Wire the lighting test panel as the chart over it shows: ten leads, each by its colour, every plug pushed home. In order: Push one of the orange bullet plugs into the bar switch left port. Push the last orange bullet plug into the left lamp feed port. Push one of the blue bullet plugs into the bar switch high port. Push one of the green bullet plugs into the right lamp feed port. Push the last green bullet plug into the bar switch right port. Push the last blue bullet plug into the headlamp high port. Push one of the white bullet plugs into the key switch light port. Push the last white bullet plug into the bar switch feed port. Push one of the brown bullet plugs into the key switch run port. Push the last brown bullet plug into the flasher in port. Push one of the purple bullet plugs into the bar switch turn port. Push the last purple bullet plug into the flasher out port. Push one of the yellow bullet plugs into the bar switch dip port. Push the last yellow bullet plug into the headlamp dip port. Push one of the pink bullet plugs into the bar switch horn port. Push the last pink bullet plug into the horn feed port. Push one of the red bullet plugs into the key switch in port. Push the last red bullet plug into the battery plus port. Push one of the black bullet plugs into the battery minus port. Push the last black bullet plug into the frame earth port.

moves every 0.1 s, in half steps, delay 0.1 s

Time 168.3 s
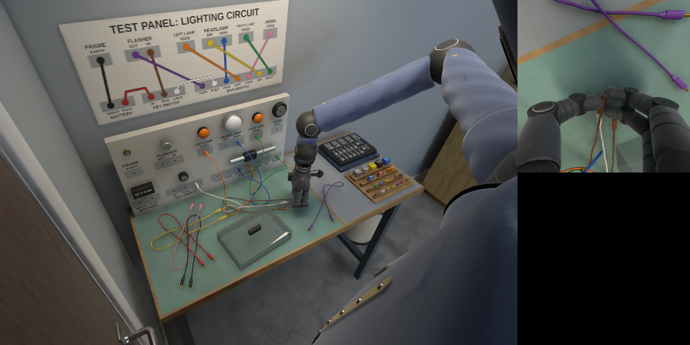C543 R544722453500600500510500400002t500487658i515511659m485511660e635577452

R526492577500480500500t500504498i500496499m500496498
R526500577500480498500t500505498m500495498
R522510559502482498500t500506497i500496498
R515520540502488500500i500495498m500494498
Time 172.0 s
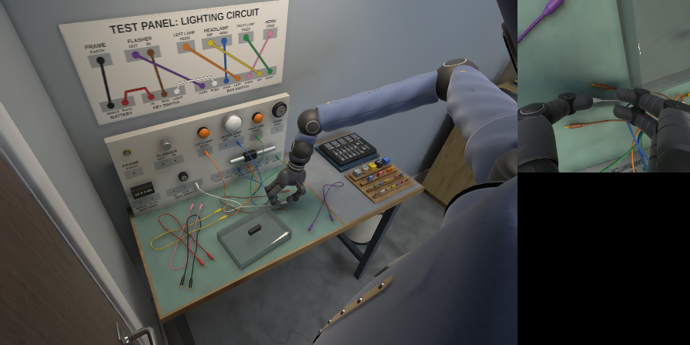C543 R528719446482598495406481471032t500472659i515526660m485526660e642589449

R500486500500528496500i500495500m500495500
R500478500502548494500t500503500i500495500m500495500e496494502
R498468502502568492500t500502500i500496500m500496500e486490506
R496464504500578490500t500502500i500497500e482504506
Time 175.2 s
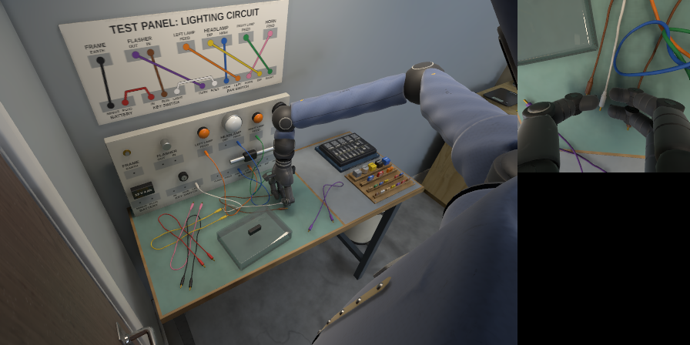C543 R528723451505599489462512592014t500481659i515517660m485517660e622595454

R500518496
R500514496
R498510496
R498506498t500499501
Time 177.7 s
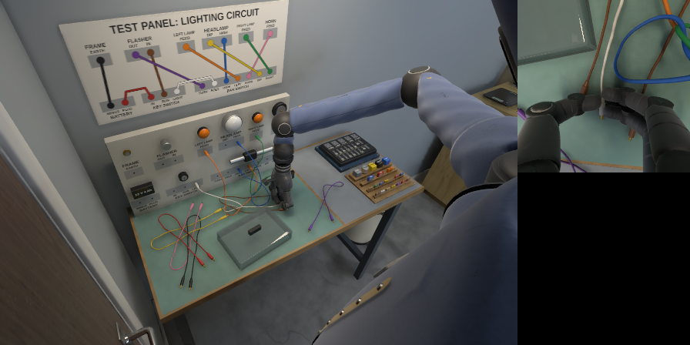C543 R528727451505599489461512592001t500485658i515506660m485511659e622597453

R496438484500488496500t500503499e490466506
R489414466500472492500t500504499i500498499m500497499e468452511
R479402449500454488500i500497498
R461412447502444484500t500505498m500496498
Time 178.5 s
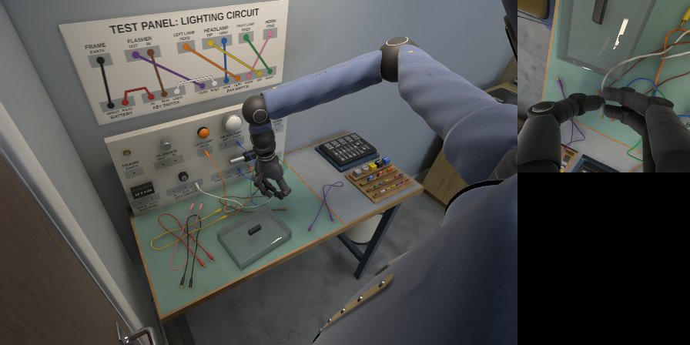C543 R514699438524597501418520554000t500486659i515506660m485511660e586573457

R412474494510440486500i500494497m500493497e347432474
R418482504514432488500t500508495i500494496e359442466
R438494520518430488500i500493496m500493496e379420459
R459500537520430491500t500509495m500492496e401412457
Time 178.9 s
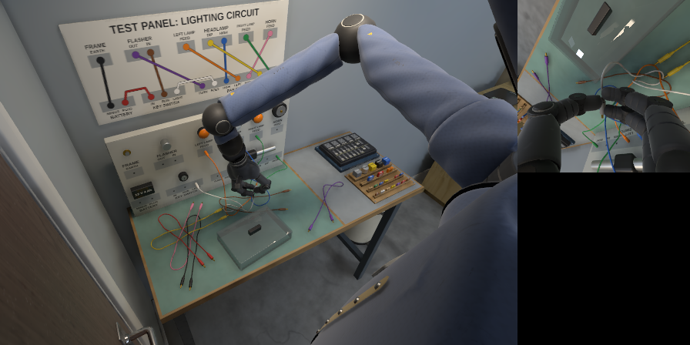C543 R496695439529593522405527513000t500486659i515506660m485511661e554556450

R471506547520430493500i500493496e445446471
R475510553520432497500t500510494m500491495e484484490
R472522561516444500500i500492495e514522510
R466530567512458502500t500511494m500490495e522538515
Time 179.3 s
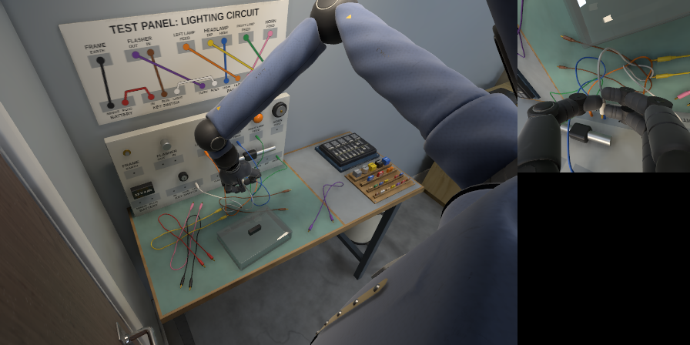C543 R488697452516587547411533468000t500487659i515505660m485511661e547550446

R466544567508476502500i500491495e514552514
R466550559t500512493i500491494m500489494e520578517
R471552543i500490494e516576514
R485548530t500513492e504556506
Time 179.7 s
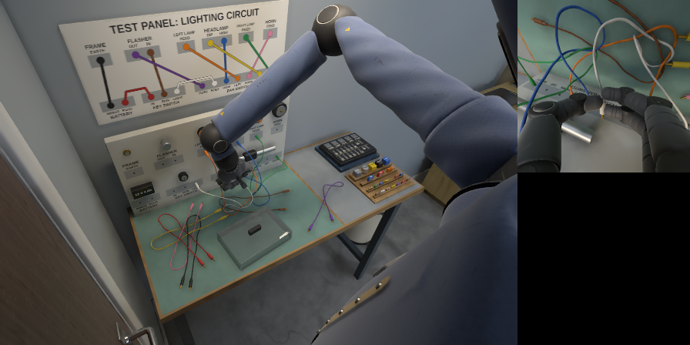C543 R480707466509585552417535456000t500487659i515505660m485511661e549563449

R490534518i500489494m500488494e508548506
R494520508t500514491i500489493m500487493e512544508
R500510504
Rt500515491i500488493
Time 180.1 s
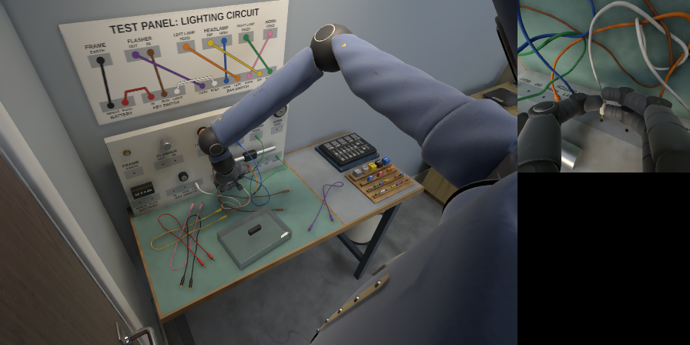C543 R478715470508585552417535457000t500487659i515505660m485511661e550570450

Rt500515490i500488492m500486492
Rt500516490
Ri500487492m500485492
R500498496
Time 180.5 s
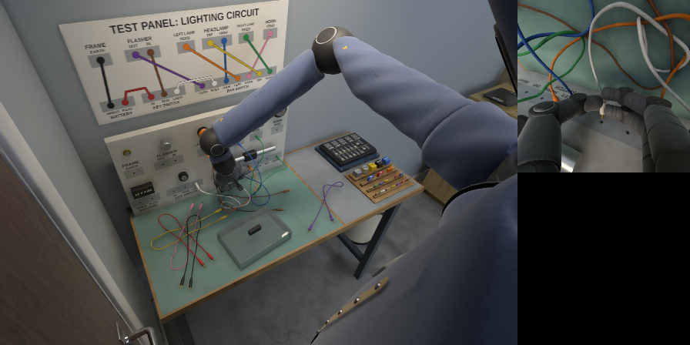C543 R478715471508585552417534456000t500487659i515505661m485511661e551570450

Rt500517489i500486491m500484491
R500498496
Rt500518487i500486490m500483490
hold
R500496496
Rt500519487i500485490m500482490
hold
Rt500520486i500484489m500482489
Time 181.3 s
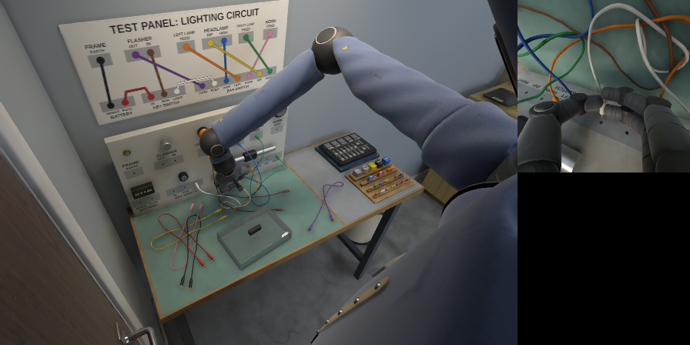C543 R478715470507585552417534456000t500488659i515504661m485511661e551570450

hold
Rt500521485i500483488m500481488
hold
Rt500522484m500480488
hold
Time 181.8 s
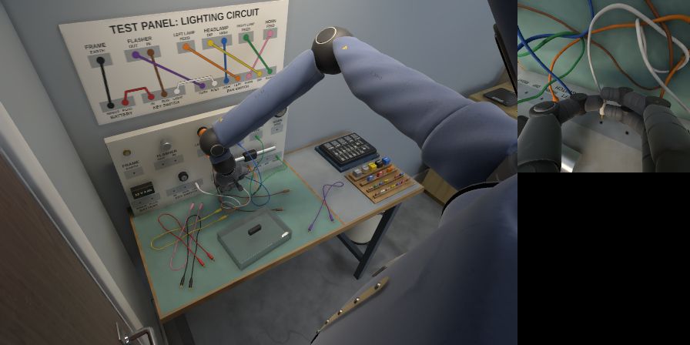C543 R478715470508585552417534456000t500488659i515504660m485511661e551570450

Rt500523483i500482487m500479487
hold
R496494504
R492488510t500524482i500481486m500478486
R492490512
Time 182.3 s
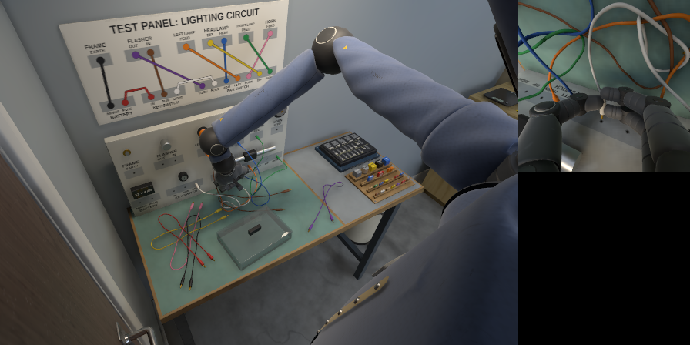C543 R477714472508585552417534456000t500488659i515504660m485511661e551570450

R494496508
R496500506
R498500504
R498498504t500525481i500480486m500477486
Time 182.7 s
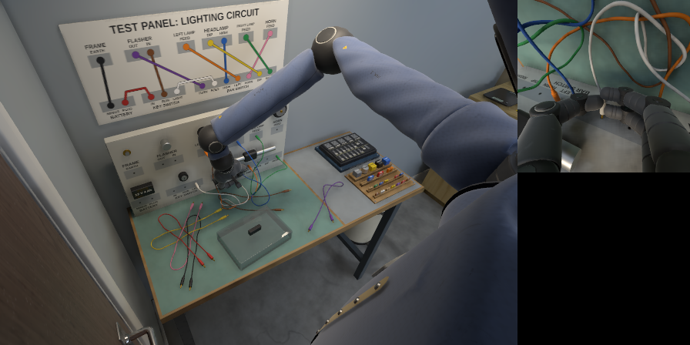C543 R477714474508585552417534457000t500488660i515504661m485511661e550570450

R496498506t500526480i500479485m500476485
hold
R496498506t500526479
hold
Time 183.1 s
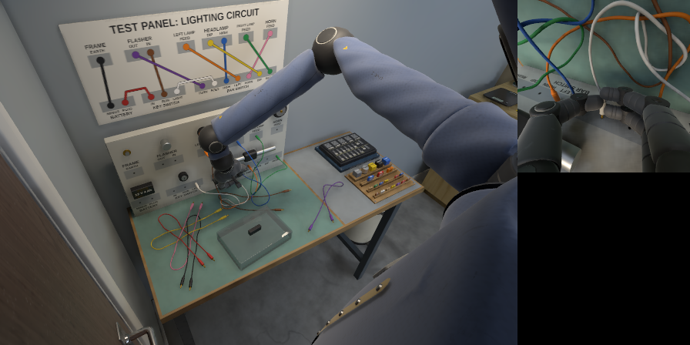C543 R476714474507585552417534456000t500488660i515503661m485511661e551570450

hold
R496494504504500502500
R494490502506500504500
R492484500508500504500
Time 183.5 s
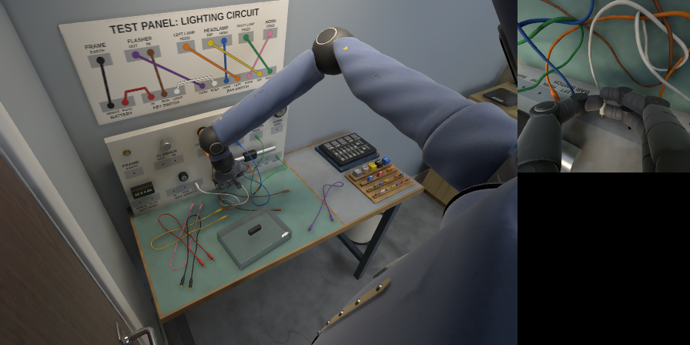C543 R476714474506584554416534457000t500488660i515503661m485511661e551570450

R490480500512500506500
R488476500514502506500
R484472500514506508500
R480474507510508506500t500527478m500474482
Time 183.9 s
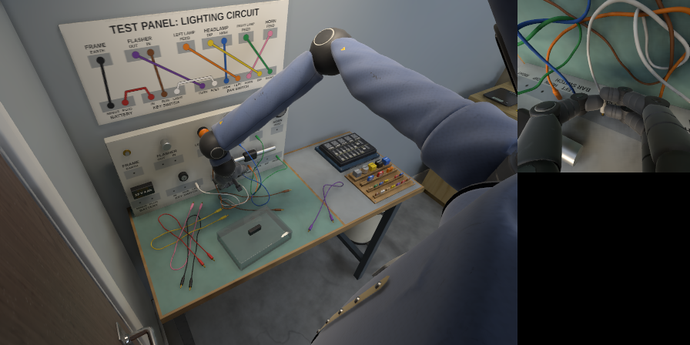C543 R476713473504580560415534460000t500488660i515503660m485512663e549571449

R480480513506506502500
R480490517504506502500
R482496516504508502500e480508493
Re482504494
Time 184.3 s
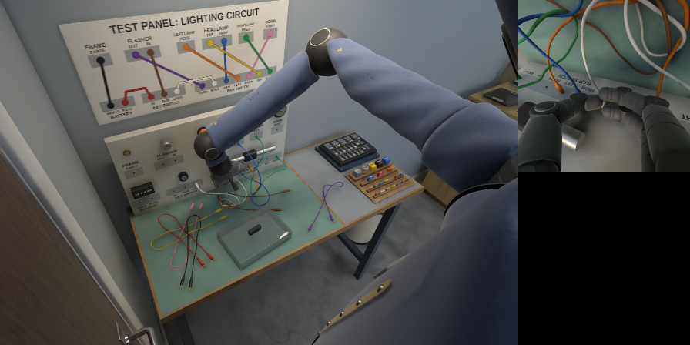C543 R475710474507577563412534467000t500487660i515502658m485498655e545571447

Rt500528478m500489493
hold
hold
R492498506
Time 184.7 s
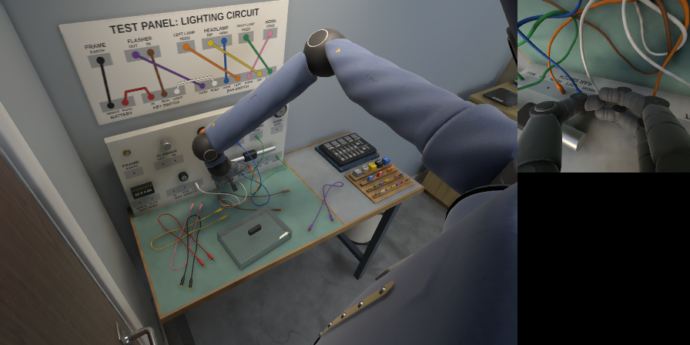C543 R475710475507577563412535468000t500487660i515502658m485497656e544571447

R500498498i500482488m500490492
R502498496t500520484i500489492m500497496
Rt500505493i500504498m500510501
Rt500494499i500514502m500519504
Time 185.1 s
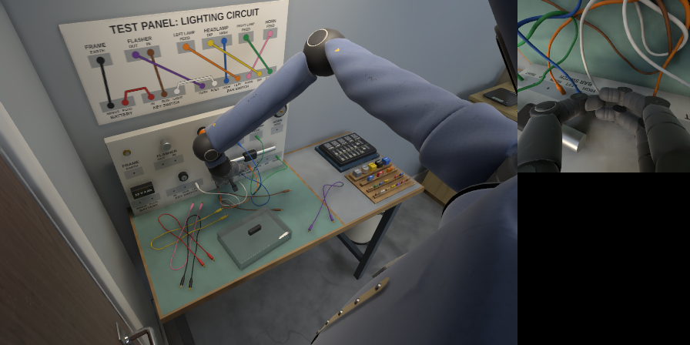C543 R475710475507577564412534468000t500488660i515504658m485500655e545571448

Rt500492499i500515502m500518504
Rt500492500i500514503m500512503
Rt500496500i500506501
Rt500499500i500501500
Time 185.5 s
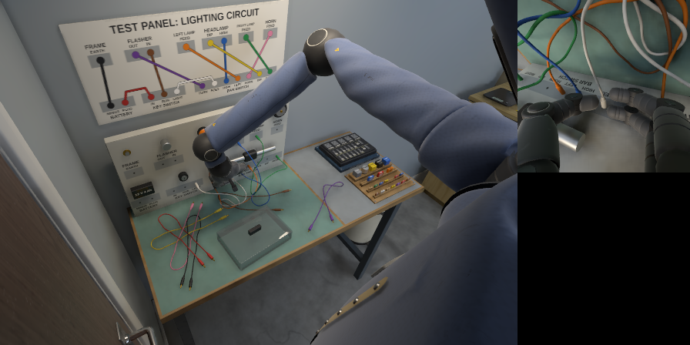C543 R475710474507577564412534468015t500480659i515519660m485517660e545571448

Rt500501500
R500492492
R500486486i500499500
R499472472498500498500
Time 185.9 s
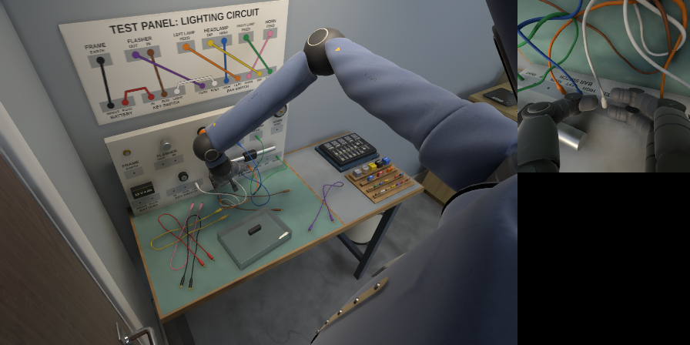C543 R475709473506577564412534468015t500481659i515518660m485518660e545570447

R503458460494500496500
R517450458488500492500
R537452459482504488500e522456505
R563470468476514489500e526448505
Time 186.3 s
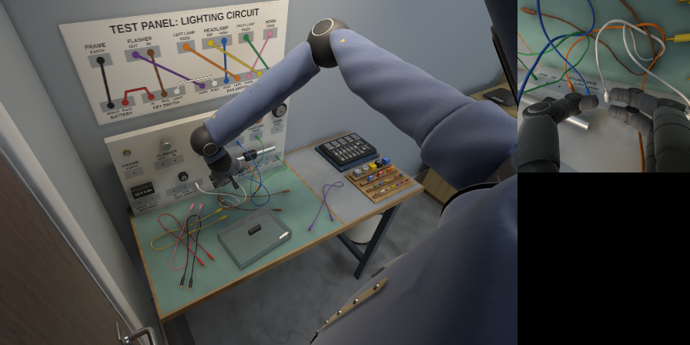C543 R479700465511582557413535465014t500481659i515518660m485518660e548562448

R583492478474526493500e544468513
R588514480472548501500e565506522
R585528474470568509500e581536528
R583532470474578517500e599544529
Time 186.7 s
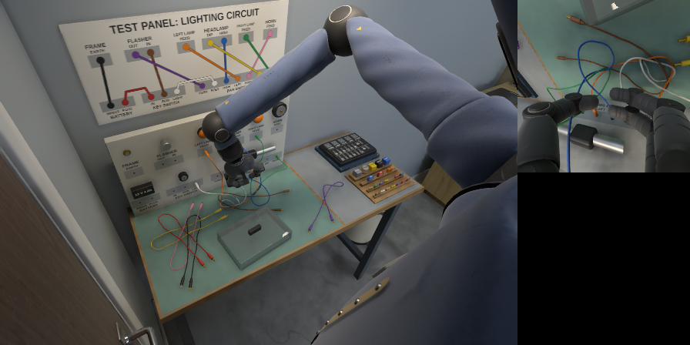C543 R495701460523590537406531484014t500481659i515518660m485518660e557558451

R581532468479580521500
R573528468483574520500e631560525
R563524470487564520500
R559524472491562522500
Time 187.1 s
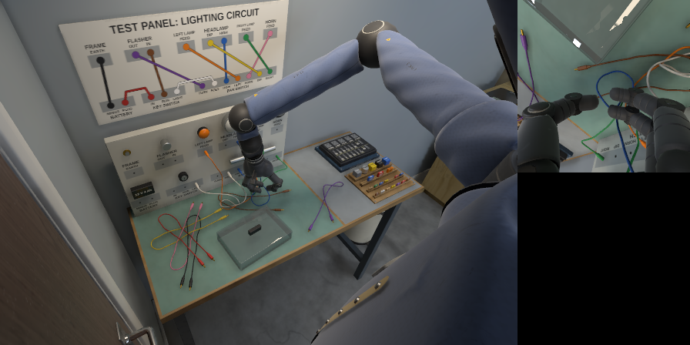C543 R512709452522597510408517535014t500481659i515518660m485518660e582568457

R563528470495566524500
R569534468497570524500
R559536472499560522500e624538487
R543536479500544518500
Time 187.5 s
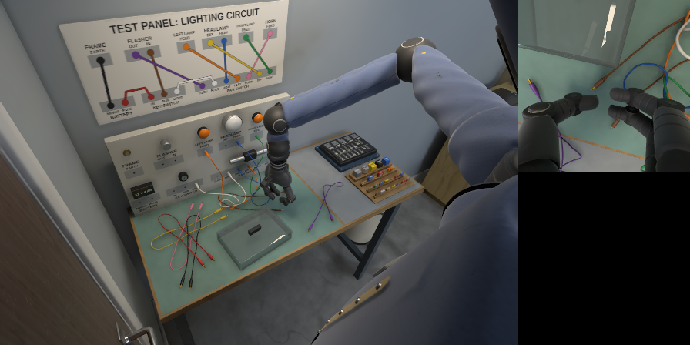C543 R526716446506600500434504575014t500481659i515518660m485518660e612578457

R522530487502524510500
R506524494500508504500
R500510498500502500500
hold
